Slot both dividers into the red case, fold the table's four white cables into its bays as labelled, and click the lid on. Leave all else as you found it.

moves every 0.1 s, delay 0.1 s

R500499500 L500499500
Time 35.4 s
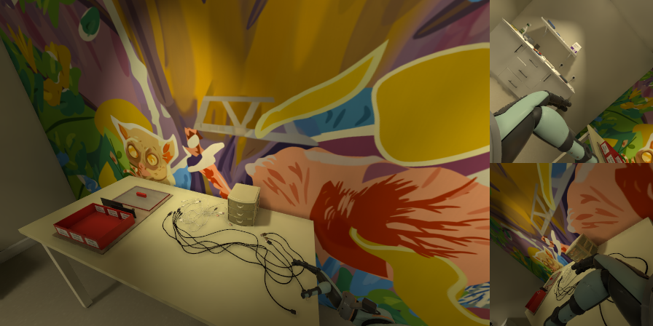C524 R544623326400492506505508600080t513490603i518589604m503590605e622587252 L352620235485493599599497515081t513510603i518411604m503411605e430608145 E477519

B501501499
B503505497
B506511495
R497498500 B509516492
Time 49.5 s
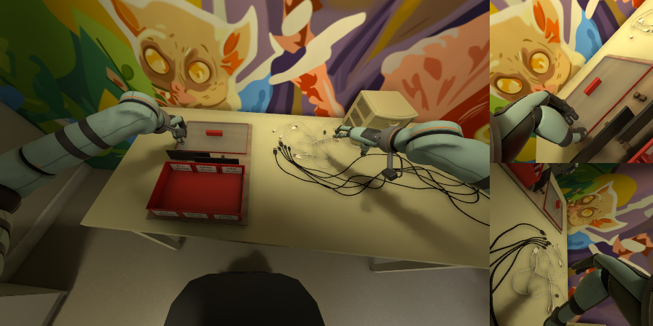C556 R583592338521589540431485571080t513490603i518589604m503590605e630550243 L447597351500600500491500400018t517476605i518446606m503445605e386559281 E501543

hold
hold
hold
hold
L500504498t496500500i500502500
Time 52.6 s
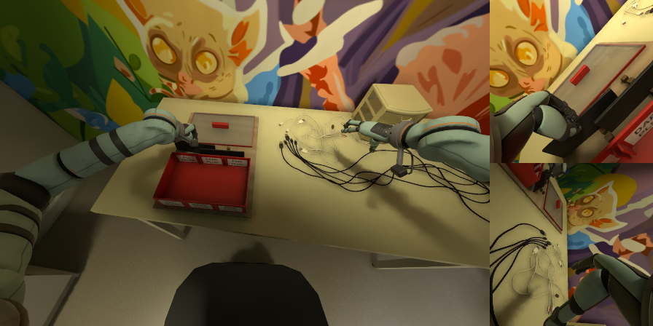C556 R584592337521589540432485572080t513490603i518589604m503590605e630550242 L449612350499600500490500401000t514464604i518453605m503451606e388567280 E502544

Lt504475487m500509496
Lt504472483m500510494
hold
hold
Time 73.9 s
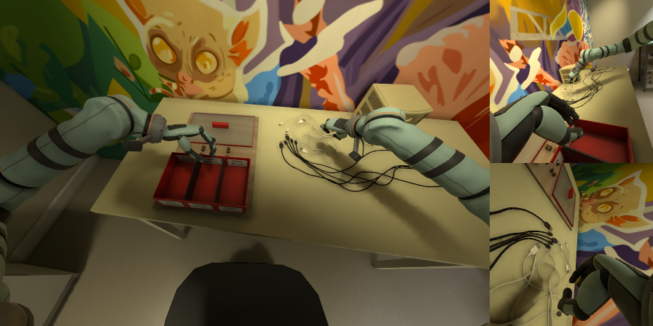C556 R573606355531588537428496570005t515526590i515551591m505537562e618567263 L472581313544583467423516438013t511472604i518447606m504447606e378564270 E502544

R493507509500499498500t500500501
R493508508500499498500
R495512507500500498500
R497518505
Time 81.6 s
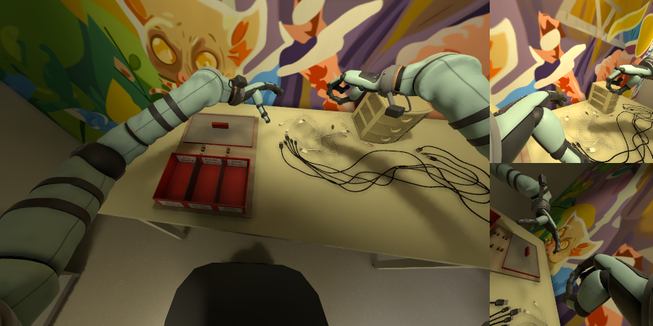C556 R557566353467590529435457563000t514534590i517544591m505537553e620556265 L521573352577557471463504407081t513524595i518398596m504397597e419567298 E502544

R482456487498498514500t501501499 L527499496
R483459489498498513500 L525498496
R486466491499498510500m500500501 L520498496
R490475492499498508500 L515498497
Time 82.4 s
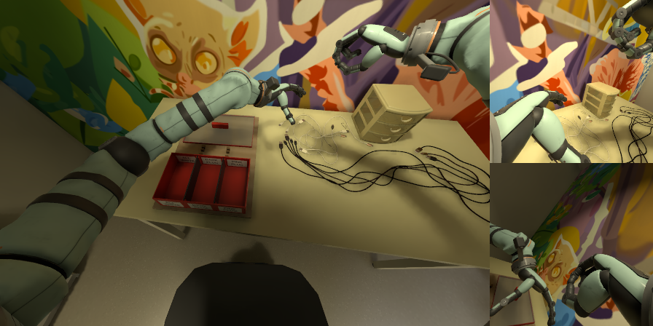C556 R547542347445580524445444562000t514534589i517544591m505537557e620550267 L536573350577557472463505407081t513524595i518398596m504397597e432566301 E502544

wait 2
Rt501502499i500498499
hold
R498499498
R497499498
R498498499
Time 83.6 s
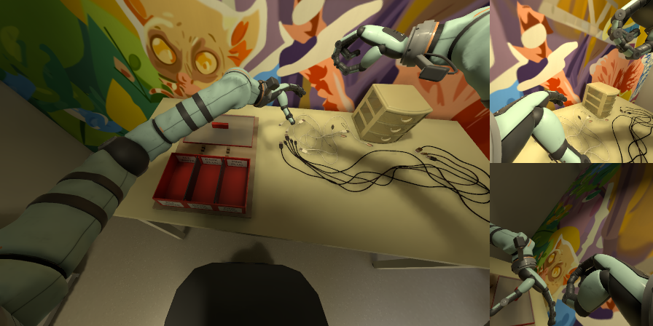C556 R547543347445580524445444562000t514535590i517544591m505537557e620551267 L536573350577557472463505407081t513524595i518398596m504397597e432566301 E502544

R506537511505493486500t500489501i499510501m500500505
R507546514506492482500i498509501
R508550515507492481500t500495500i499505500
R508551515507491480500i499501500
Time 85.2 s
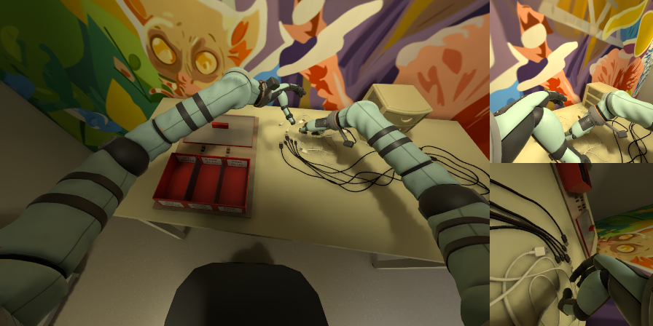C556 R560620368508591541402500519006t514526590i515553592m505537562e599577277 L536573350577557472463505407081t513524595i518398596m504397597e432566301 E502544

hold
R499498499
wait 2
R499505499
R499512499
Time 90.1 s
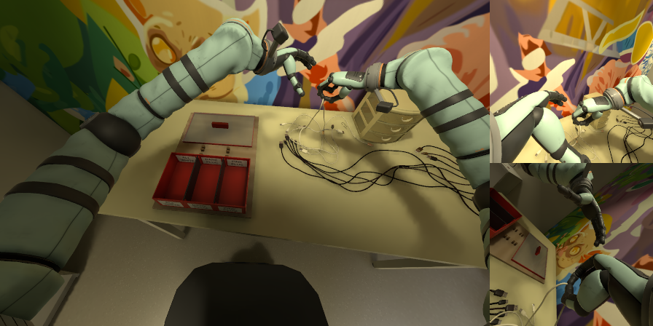C556 R554571361470592527421461546000t514534591i516543592m506538552e611561275 L536552350577557472463505407081t513524595i518398596m504397597e433553304 E502544

R491452483496505512500
R491452483496505512500
R490452483496505512500
R491455484497505511500
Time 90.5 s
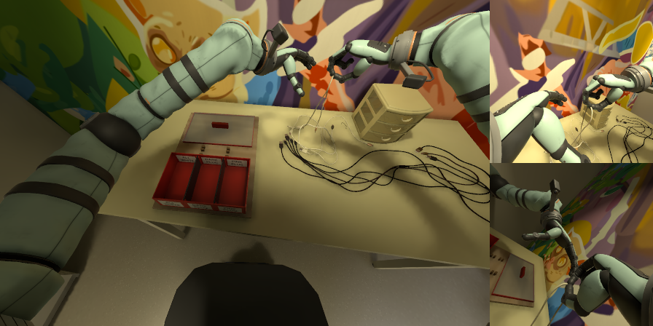C556 R550550354457587525433451555000t514534591i516543592m506538552e615553272 L536552350577557472463505407081t513524595i518398596m504397597e433553304 E502544

R492459485497504510500
R493466487497503508500
R494474490498503506500
R496485494499502504500
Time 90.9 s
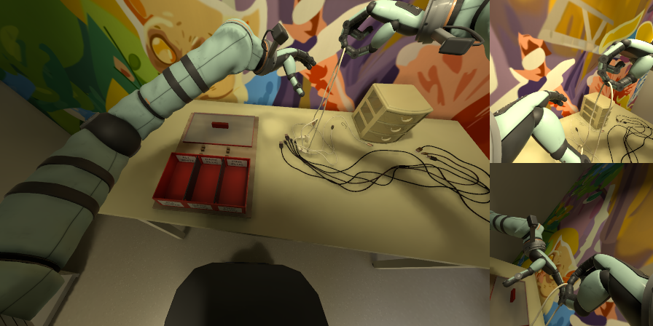C556 R547534348447581524444445562000t514534591i516543592m506538552e618546270 L536552350577557472463505407081t513524595i518398596m504397597e433554304 E502544

Rt503515490i503487490
Rt502511494i502491494
Rt502509495i502492495
hold
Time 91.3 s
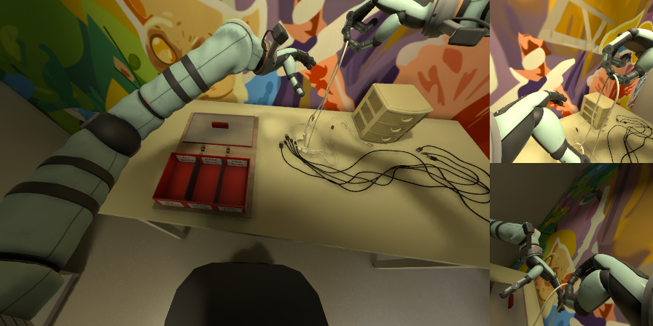C556 R547531347445580524446444563000t514533591i516544592m506538552e619545269 L536552350577557472463505407081t513524595i518398596m504397597e433553304 E502544

hold
hold
hold
hold
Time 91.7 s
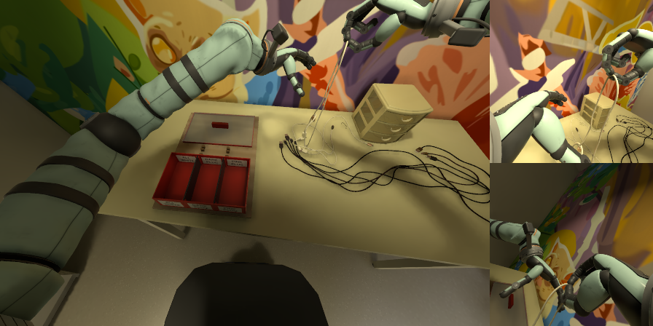C556 R547531347445580524446444563000t514533591i516544592m506538552e619545269 L536552350577557472463505407081t513524595i518398596m504397597e433553304 E502544

hold
hold
hold
hold
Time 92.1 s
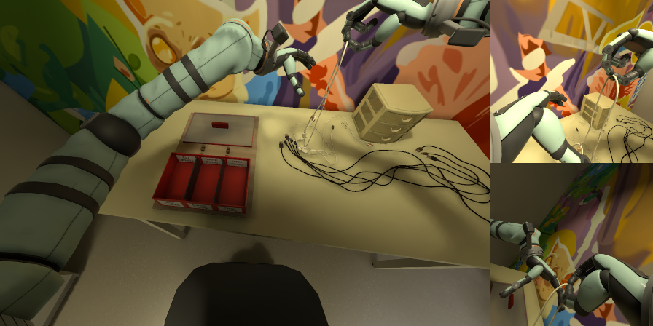C556 R547532347445580524446444563000t514533591i516544592m506538552e619545269 L536552350577557472463505407081t513524595i518398596m504397597e433553304 E502544

hold
hold
hold
hold
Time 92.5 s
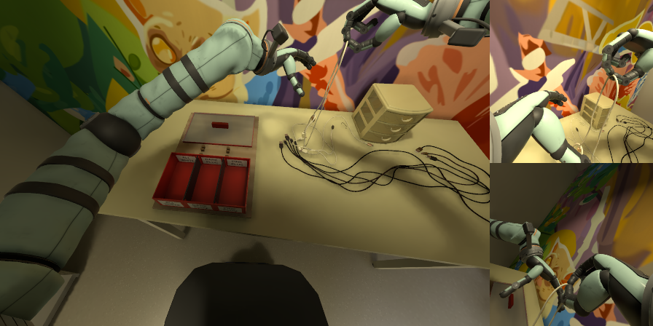C556 R547532347445580524446444563000t514533591i516544592m506538552e619545269 L536552350577557472463505407081t513524595i518398596m504397597e433553304 E502544

hold
L499500499500499499500
L500510500498498497500
L502521501495497494500
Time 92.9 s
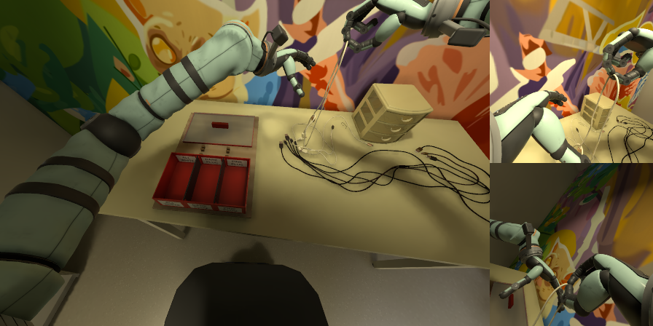C556 R547532347445580524446444563000t514533591i516544592m506538552e619545269 L536554350579556473464504407081t513524595i518398596m504397597e433555304 E502544

L507527501494496492500
L512528500495496492500
L517524496496498495500
L521518493498499498500
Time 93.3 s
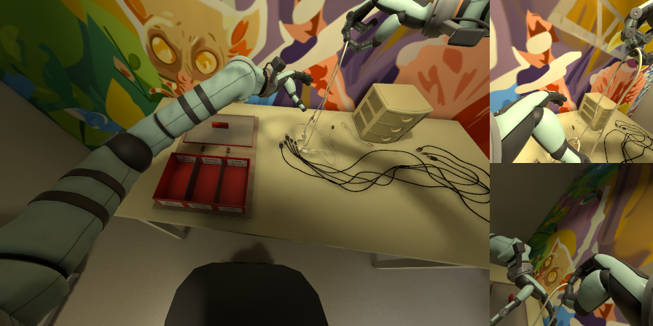C556 R547532347445580524446444563000t514533591i516544592m506538552e619545269 L540565351585546473469500405081t513524595i518398596m504397597e435564302 E502544

L523513491500499499500
L522511491
L518508492
L513505494
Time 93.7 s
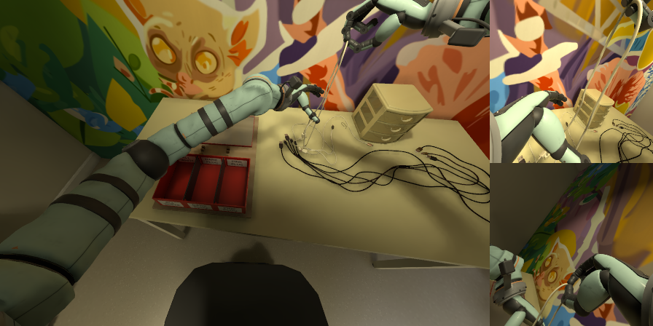C556 R547532347445580524446444563000t514533591i516544592m506538552e618545269 L550571348585544473470500405081t513524595i518398596m504397597e443568300 E502544

L506502496
hold
L499498498
hold
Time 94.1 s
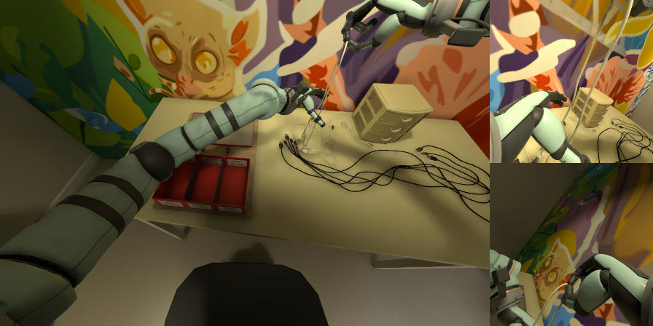C556 R547532347445580524446444563000t514533591i516544592m506538552e618545269 L553573347585544473470500405081t513524595i518398596m504397597e446569299 E502544

Lt493500501i501506505m500506506
Lt490493504i501510506m500511505
Lt489485506i501516506m499515504
Lt491482505i501516505m499514503
Lt496479505i502517504m498508504
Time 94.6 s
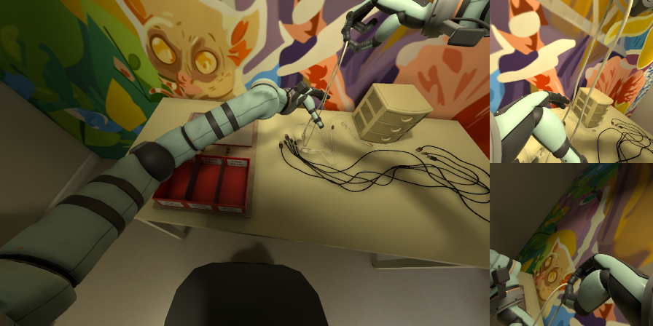C556 R547532347445580524446444563000t514533591i516544592m506538552e618545269 L553573347585544473470500405081t504518599i519408602m503407602e446569299 E502544

Lt501472505i502513503m499507504
Lt503474504i501513502m499508504
Lt504474501i499513501m500510502
Lt504478499i499512501m500511502
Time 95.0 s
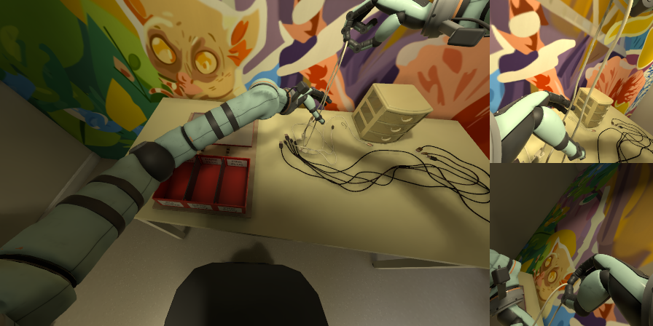C556 R547532347445580524446444563000t514533591i516544592m506538552e618545269 L553573347585544473470500405050t502486606i521428606m502420607e446569299 E502544

Lt504482497i499512500m501512501
Lt503487497i499512499m501512501
Li499512499m501512500
Li499512498m500512499
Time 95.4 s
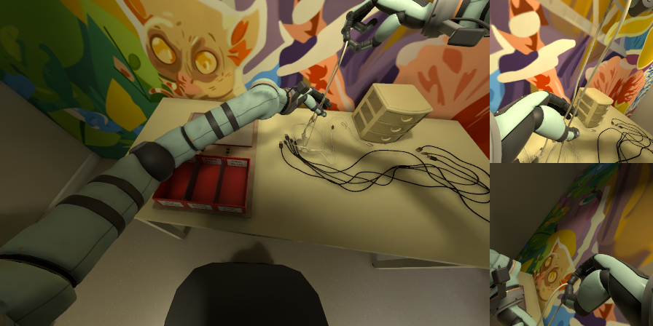C556 R547532347445580524446444563000t514533591i516544592m506538552e618545269 L553573347585544473470500405017t506466604i519441607m502432608e446569299 E502544

Li499511498m500513499
L498499499i499510497m501512498
L496503499m501511497
L494508500
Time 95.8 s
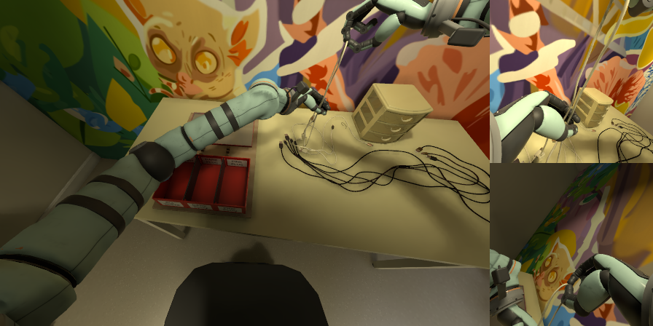C556 R547532347445580524446444563000t514533591i516544592m506538552e618545269 L553573347585544473470500405000t506463602i518455604m503447607e446569299 E502544

R499497499 L493513501
L493517501
R499495499 L494519500
R499492498 L495520499
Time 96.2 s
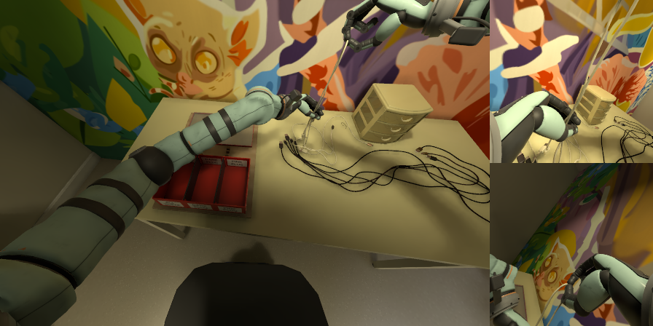C556 R547531347445580524446444563000t514533591i516544592m506538552e618545270 L550580348585544473470500405000t506463603i518458603m504453605e444573298 E502544

R499490498t502510494i502491494 L497520498m500501500
R499489499 L498520498
R499490499 L498516499
R498493498 L498512499
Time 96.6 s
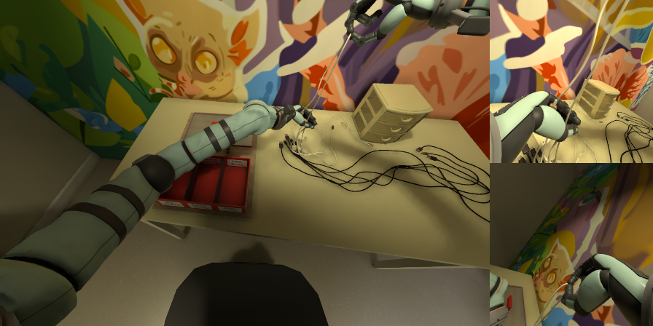C556 R547528347445580524446444563000t514533591i516544592m506538552e618543270 L550589348585544473470500405000t507463603i518458603m504453606e444577296 E502544

hold
R499497499 L499500499
hold
L499498498
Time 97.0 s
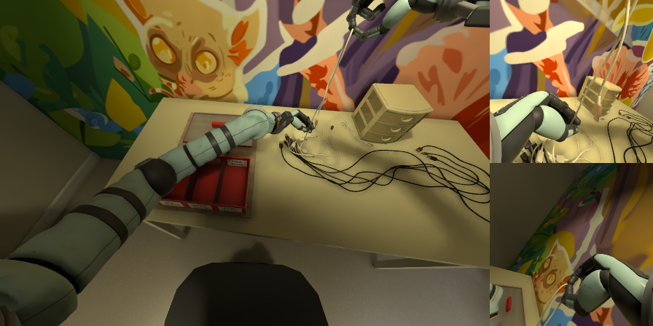C556 R547526347445580524446444563000t514533591i516544592m506538552e618542271 L549592348585544473470500405000t507463603i518458603m504453606e444578295 E502544

hold
hold
hold
hold
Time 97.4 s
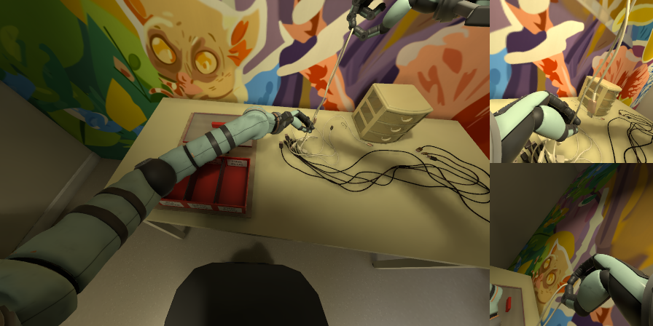C556 R547526347445580524446444563000t514533591i516544592m506538552e618542271 L549592348585544473470500405000t507463603i518458603m504453606e444578295 E502544

hold
hold
hold
hold
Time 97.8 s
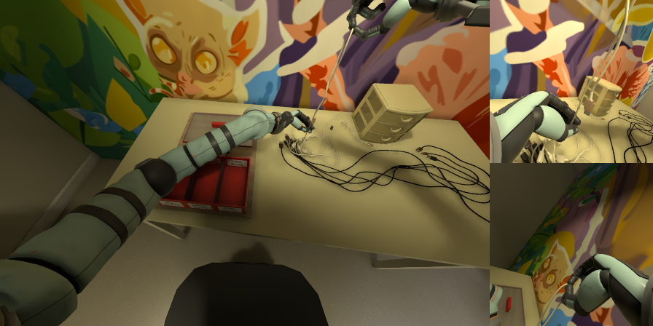C556 R547526347445580524446444563000t514533591i516544592m506538552e618542271 L549592348585544473470500405000t507463603i518458603m504453606e444578295 E502544

hold
hold
hold
hold
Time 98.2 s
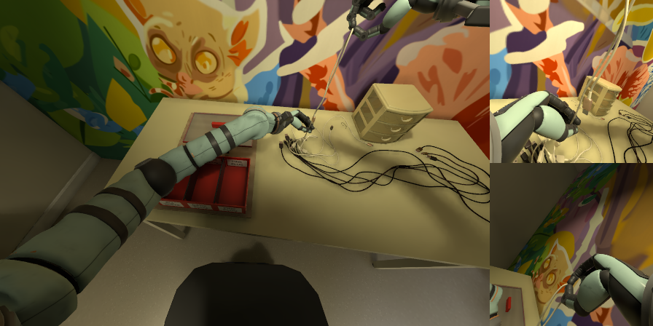C556 R547526347445580524446444563000t514533591i516544592m506538552e618542271 L549592348585544473470500405000t507463603i518458603m504453606e444578295 E502544

hold
hold
hold
Lt502536503i501476504m499478502
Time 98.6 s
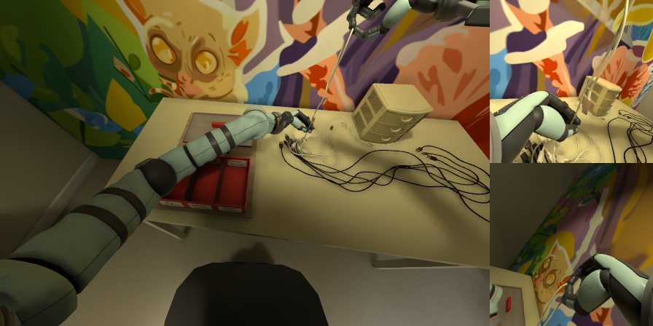C556 R547526347445580524446444563000t514533591i516544592m506538552e618542271 L549592348585544473470500405000t507463603i518458603m504453606e444578295 E502544

Lt505566488i501447497m499451495
Lt505560487i500437486m500441485
Lt503538484
Lt504515490
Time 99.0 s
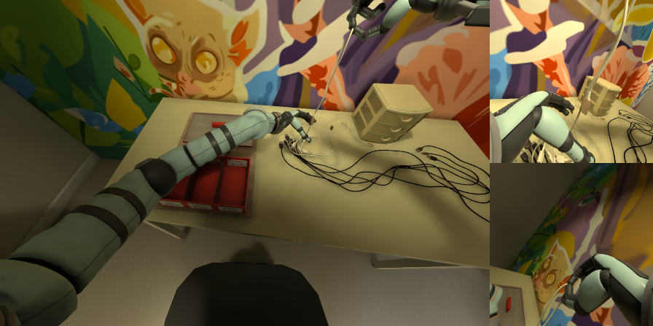C556 R547526347445580524446444563000t514533591i516544592m506538552e618542271 L549592348585544473470500405081t510516600i519412603m503410603e444578295 E502544

Lt504505495i499493494m500493494
Lt502502497m500497498
Lt503501498i500499499
Lt497500499
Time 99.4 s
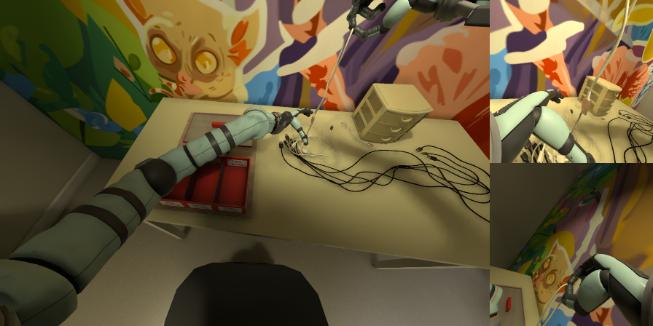C556 R547526347445580524446444563000t514533591i516544592m506538552e618542271 L549592348585544473470500405081t514531590i518391590m503390591e444578295 E502544

Lt498500499
Lt498500500
L499491498
L500480496502501502500
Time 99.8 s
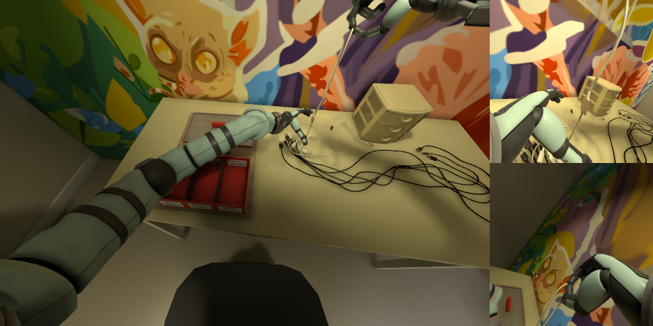C556 R547526347445580524446444563000t514533591i516544592m506538552e618542271 L549592348585544473470500405081t513531589i518390590m503389591e444578295 E502544

L502469495503502504500
L503461494503502504500
L503457494504503505500
L503457494504503505500
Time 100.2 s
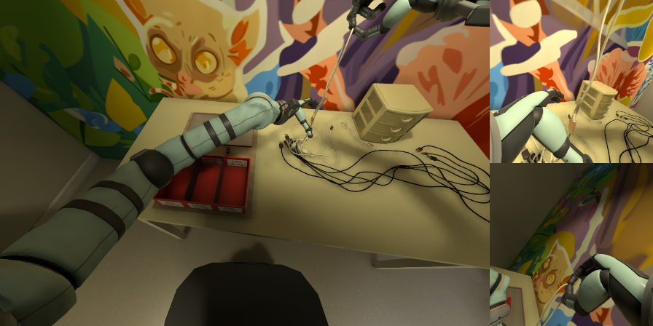C556 R547526347445580524446444563000t514533591i516544592m506538552e618542271 L551578347582550473467502406081t513531589i518390590m503389591e444569300 E502544

L503460494503502504500
L502465494503502504500
L501475495502502503500
L500488497501501501500
